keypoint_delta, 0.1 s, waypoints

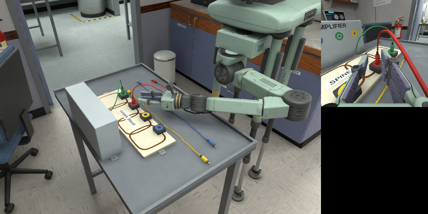R -85 614 916, -95 9 29, 30 5 95, 28. Base. Camera 1531, -1 59 81, 100 2 0

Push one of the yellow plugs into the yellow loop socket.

R514483483502517506505520505 B500500500
